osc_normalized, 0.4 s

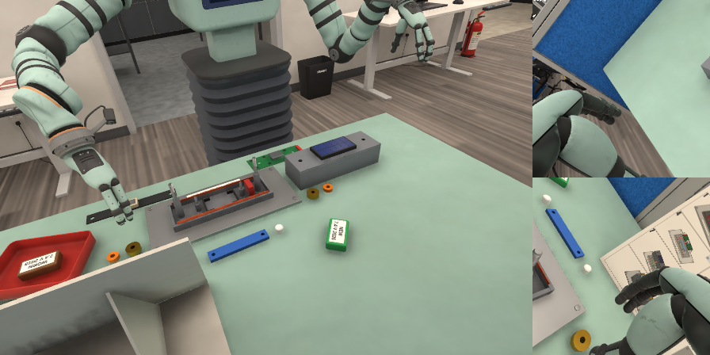R 533 -412 954, 0 0 -100, 95 30 0, 51, tips 13 8 105, 18 71 105, 3 71 105. L 414 328 1054, 0 0 -100, -100 0 0, 81, tips 13 10 103, 18 -89 104, 3 -90 105. Base. Camera 1010 -301 1293, -75 27 -60, 40 91 -9

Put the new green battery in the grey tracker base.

[0.091, 0.603, 0.001, 0.001, 0.003, 0.243, -0.27, 0.000, 0.000, 0.000, 0.000, 0.000, 0.000, 0.000, 0.000, 0.000, 0.000, 0.000, 0.000, 0.000, 0.000, 0.000, -1.00, 0.000, 0.000, 0.000, 0.000, 0.000, 0.000, 0.000, 0.000, 0.000, 0.000, 0.000, 0.000]
